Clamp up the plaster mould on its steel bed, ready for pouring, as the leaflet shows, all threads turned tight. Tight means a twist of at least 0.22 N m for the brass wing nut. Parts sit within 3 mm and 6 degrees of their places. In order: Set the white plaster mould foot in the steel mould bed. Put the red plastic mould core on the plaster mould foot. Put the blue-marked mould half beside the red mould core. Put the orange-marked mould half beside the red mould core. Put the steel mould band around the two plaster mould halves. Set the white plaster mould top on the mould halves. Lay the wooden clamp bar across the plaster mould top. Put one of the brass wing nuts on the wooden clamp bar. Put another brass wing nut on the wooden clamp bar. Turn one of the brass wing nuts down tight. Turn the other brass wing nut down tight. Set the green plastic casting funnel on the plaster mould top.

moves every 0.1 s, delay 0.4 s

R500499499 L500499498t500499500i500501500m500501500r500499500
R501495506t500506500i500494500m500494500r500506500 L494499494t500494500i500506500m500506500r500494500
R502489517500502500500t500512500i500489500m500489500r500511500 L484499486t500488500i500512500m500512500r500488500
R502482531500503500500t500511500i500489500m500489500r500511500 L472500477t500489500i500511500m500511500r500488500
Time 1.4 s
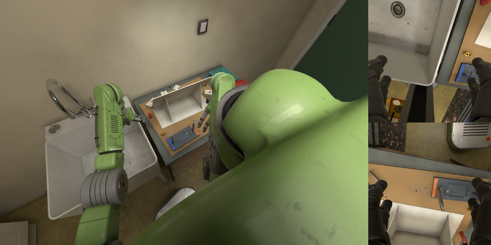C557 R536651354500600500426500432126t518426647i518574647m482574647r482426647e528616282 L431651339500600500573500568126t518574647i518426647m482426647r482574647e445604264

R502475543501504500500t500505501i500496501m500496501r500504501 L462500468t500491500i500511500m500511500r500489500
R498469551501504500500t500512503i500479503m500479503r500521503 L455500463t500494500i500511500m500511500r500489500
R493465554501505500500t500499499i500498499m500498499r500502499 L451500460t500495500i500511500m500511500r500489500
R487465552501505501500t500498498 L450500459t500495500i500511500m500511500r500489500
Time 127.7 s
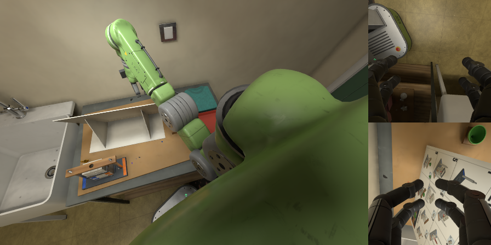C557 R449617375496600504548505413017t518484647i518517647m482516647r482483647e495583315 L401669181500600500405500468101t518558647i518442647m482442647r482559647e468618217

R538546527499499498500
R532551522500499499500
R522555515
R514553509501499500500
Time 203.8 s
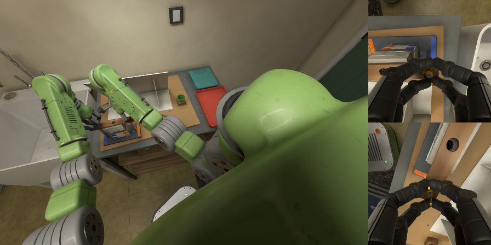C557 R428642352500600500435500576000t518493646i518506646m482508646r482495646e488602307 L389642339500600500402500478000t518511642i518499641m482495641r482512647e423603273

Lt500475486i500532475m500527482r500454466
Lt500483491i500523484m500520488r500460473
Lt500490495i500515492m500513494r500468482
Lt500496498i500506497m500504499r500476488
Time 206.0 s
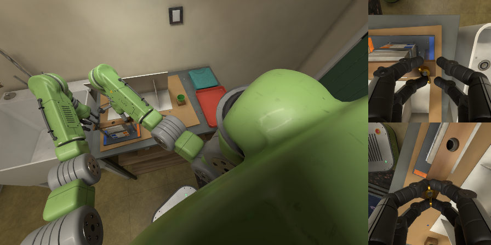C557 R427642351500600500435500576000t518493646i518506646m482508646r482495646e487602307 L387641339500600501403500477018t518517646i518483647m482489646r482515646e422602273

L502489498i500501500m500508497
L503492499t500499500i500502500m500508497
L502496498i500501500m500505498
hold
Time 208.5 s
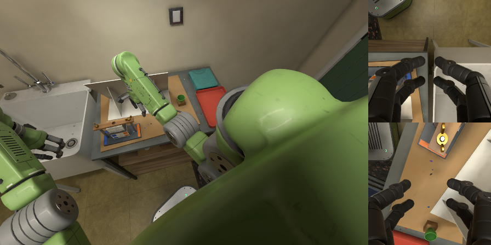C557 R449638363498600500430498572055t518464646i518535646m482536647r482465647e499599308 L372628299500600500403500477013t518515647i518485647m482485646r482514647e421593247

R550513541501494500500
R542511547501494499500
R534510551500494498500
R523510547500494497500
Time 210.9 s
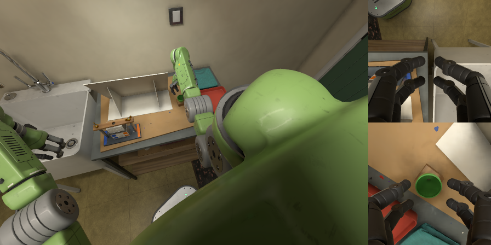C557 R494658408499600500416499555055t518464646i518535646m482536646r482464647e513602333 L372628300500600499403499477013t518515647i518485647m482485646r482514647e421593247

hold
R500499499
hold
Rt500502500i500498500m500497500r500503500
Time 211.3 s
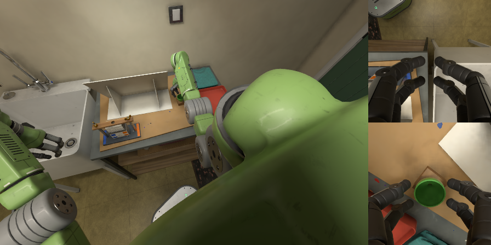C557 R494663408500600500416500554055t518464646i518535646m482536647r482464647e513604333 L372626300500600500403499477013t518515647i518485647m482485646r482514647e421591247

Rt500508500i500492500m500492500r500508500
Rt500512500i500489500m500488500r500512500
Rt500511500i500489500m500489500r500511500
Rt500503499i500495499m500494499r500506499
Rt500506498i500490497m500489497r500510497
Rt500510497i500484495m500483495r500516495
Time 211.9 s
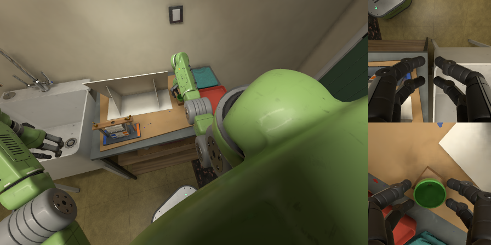C557 R494664408500600500416500554051t518466646i518533646m482533647r482467647e513605333 L372626300500600499403499477013t518515647i518485647m482485646r482514647e421591247

Rt500511497m500484495r500516495
R500498498
R500492498
R500486499
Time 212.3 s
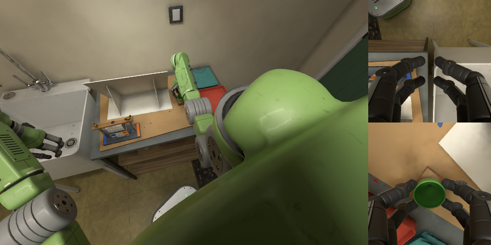C557 R494664408500600500416500554036t518474646i518526646m482526646r482474647e513605333 L372626300500600499403499477013t518515647i518485647m482485646r482514647e421591247

R501482499
R500481497
R497477492
R494474483501500501500
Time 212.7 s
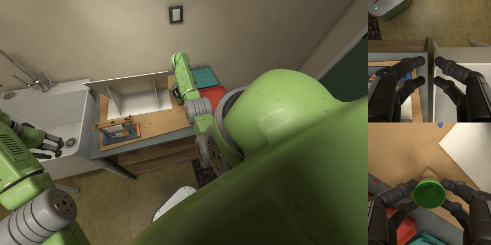C557 R494663408500600500416500554034t519475646i518525646m482525646r482475646e513605333 L372626300500600499403499477013t518515647i518485647m482485646r482514647e421591247

R486474468502501502500
R477476455502501503500
R465477451502501503500
R456477453
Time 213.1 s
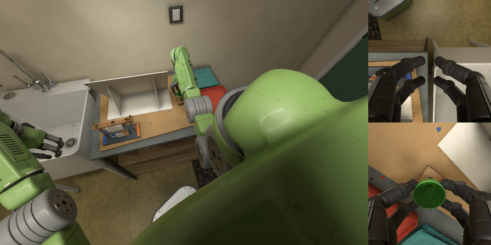C557 R493655407500600500416500554034t519475646i518525646m482525646r482475646e513602332 L372626300500600499403499477013t518515647i518485647m482485646r482514647e421591247

R448478459
R443477465
R441478470
R440478472499500499500
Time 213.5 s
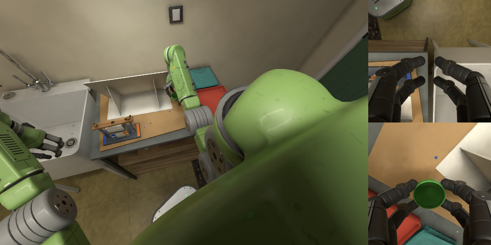C557 R484645392496600504417494555034t519475646i518525646m482525646r482475646e512604319 L372626300500600499403499477013t518515647i518485647m482485646r482514647e421591247

R440478472499500499500
R440479471499500499500
R441481468498500499500
R443483466
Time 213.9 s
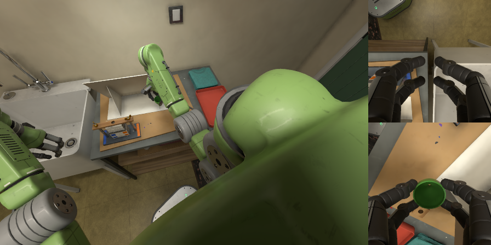C557 R465637378496600504417494555034t519475646i518525646m482525646r482475646e504600314 L372626300500600499403500477013t518515647i518485647m482485646r482514647e421591247

R444486464499500500500
R447490464499500500500
R455496467499500500500
R465504473499500500500
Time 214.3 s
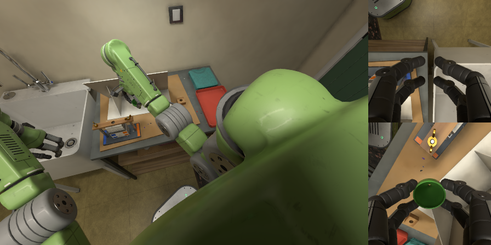C557 R436628365499600502417498556034t519475646i518525646m482525646r482475646e490593313 L372626300500600499403499477013t518515647i518485647m482485646r482514647e421591247

R479513483
R491518492499500501500
R499514498
R502505500
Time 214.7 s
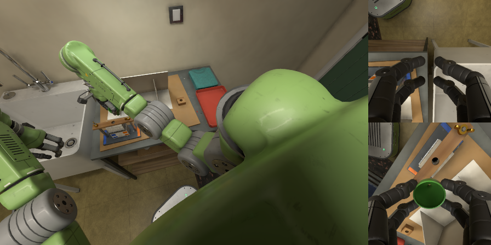C557 R415624351501600501417500556034t519475646i518525646m482525646r482475646e476588311 L372626300500600500403500477013t518515647i518485647m482485646r482514647e421591247

hold
hold
hold
hold
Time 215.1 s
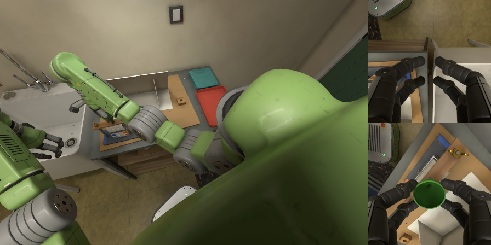C557 R408629346501600500417501556034t519475646i518525646m482525646r482475646e472592310 L372626300500600500403500477013t518515647i518485647m482485646r482514647e421591247

R502499500
R503499501
hold
hold
hold
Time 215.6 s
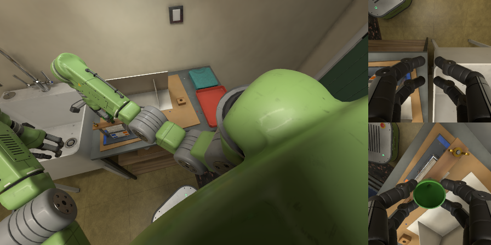C557 R408630346500600500417500556034t519475646i518525646m482525646r482475646e472593310 L372626300500600500403500477013t518515647i518485647m482485646r482514647e421591247

R500501498
R499504498
R500505498
R501504499e499500500
R501503499
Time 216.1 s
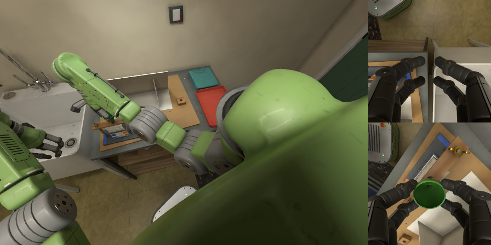C557 R409630346500600500417500556034t519475646i518525646m482525646r482475646e472593310 L372626300500600500403500477013t518515647i518485647m482485646r482514647e421591247

R501504500
R502509500
R502512500
R502511499
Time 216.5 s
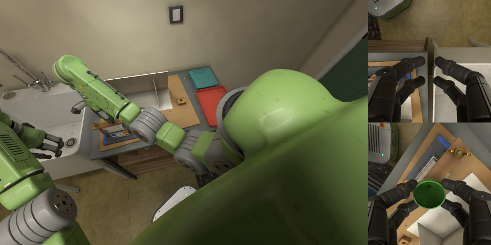C557 R408632346500600500417501556034t519475646i518525646m482525646r482475646e472594309 L372626300500600500403500477013t518515647i518485647m482485646r482514647e421591247

R501506499
hold
hold
hold
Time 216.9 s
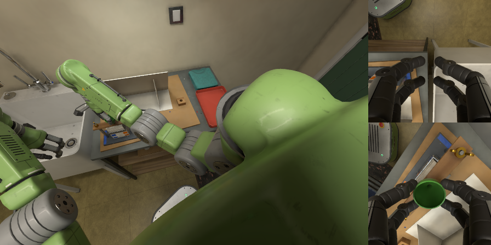C557 R408636346500600500417501556034t519475646i518525646m482525646r482475646e472597309 L372627300500600500403500477013t518515647i518485647m482485646r482514647e421592247

Rt500505499i500493499m500493498r500508498 Lt500505500i500495500m500495500r500506500
Rt500499500i500499500m500499500r500501500 Lt500511500i500489500m500489500r500511500
Ri500501500m500501500r500499500 Lt500516500i500484500m500484500r500516500
Rt500498500i500501500m500501500r500498500 Lt500517500i500482500m500482500r500518500
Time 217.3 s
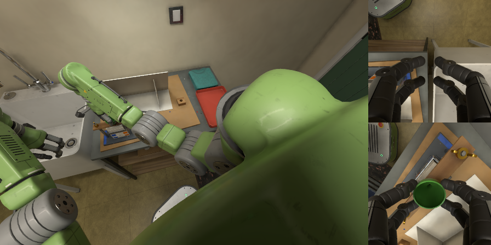C557 R408638346500600500417500556034t519475646i518525646m482525646r482475646e472598309 L372627300500600500403500477013t518515647i518485647m482485646r482514647e421592247

Rt500498500i500502500m500502500r500498500 Lt500513500i500486500m500486500r500514500
Rt500497500i500502500m500502500r500497500 Lm500491500
Rt500492500i500509500m500510500r500491500
Rt500488500i500513500m500513500r500488500
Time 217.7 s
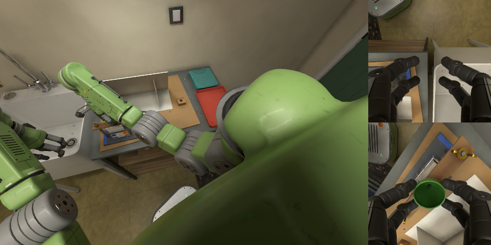C557 R408638346500600500417500556038t519473646i518527646m482527646r482473647e472598309 L372627300500600500403500477039t518528647i518473647m482474647r482527647e421592247

hold
Rr500494500
Rr500497500
hold
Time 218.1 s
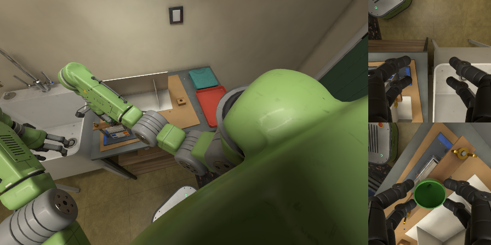C557 R408638346500600500417500556049t519467646i518532646m482532647r482468647e472598309 L372627300500600500403500477059t518538647i518463647m482462647r482537647e421592247

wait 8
R502496499
R502489499
R502482495
R504477488
R507478475
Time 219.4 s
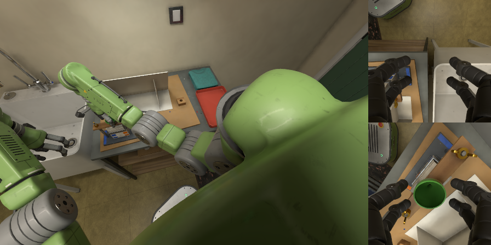C557 R408638346500600500417500556065t519459646i518541646m482541646r482459647e472598309 L372627300500600500403500477059t518538647i518463647m482462647r482537647e421592247

R510484459
R513491446
R515496440
R514498445
